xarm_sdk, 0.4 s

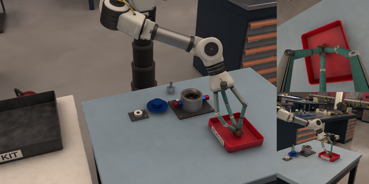R 799 36 42, 51 16 -85, -67 -54 -50, 9, tips 0 -10 199, 10 6 200, -10 5 200. Camera 1407 -541 730, -78 28 -56, 36 93 -4
arm.set_servo_cartesian([798.6, 36.2, 42.4, -149.3, -10.0, -56.8])
arm.set_gripper_position(45)
arm.move_thumb(0.0, -9.9, 198.9)
arm.move_index(9.8, 6.2, 200.2)
arm.move_middle(-10.1, 5.4, 200.0)

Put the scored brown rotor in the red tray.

arm.set_servo_cartesian([796.9, 35.0, 46.7, -149.3, -10.0, -56.8])
arm.set_gripper_position(89)
arm.move_thumb(0.0, -17.3, 198.9)
arm.move_index(15.1, 8.8, 198.9)
arm.move_middle(-15.6, 8.2, 198.8)
